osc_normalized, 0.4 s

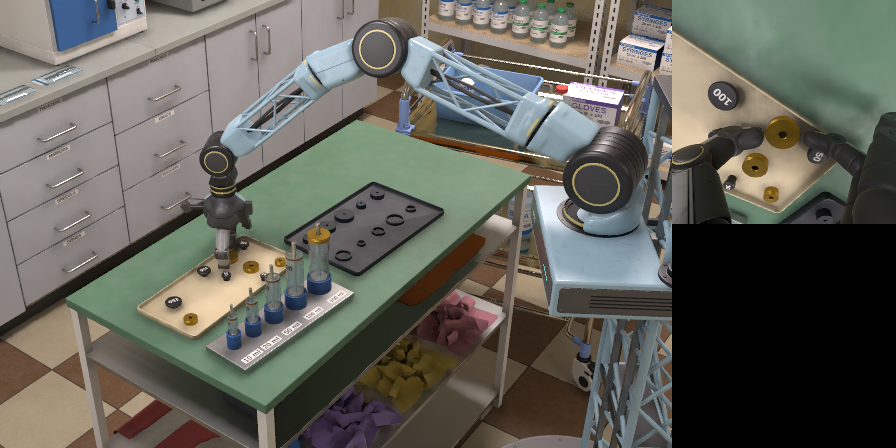R 861 -230 16, 0 0 -100, 1 -100 0, 48, tips 0 -37 158, 30 123 159, 0 34 160, -30 123 159. Camera 464 1643 1300, 6 -84 -53, -100 -7 0

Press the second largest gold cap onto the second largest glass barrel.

[0.001, 0.000, -0.003, 0.000, 0.000, 0.000, 0.48, 0.000, 0.034, -0.002, 0.000, -0.003, 0.000, 0.000, -0.028, 0.001, 0.000, 0.000, 0.000]
